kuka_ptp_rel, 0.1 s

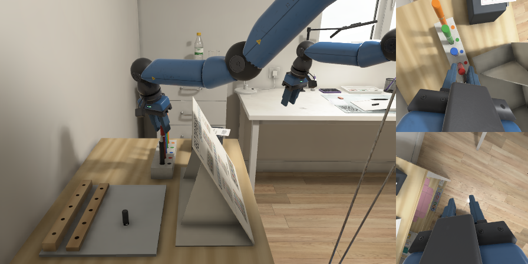R joints -28 40 47 -4 -69 3, 657 80 981, 30 10 -95, 43 -90 5, 34. L joints 54 34 53 22 -89 -93, 470 606 958, 30 -24 -93, -62 -78 0, 27. Torso joints 831. Base. Camera -605 642 1345, 93 -14 -35, -14 -99 1

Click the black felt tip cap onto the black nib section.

R: PTP_REL {A1 0.02, A2 -0.11, A3 0.22, A4 0.02, A5 -0.09, A6 -0.02}
L: PTP_REL {A1 0.04, A2 -0.23, A3 1.25, A4 -0.01, A5 -0.94, A6 0.34}
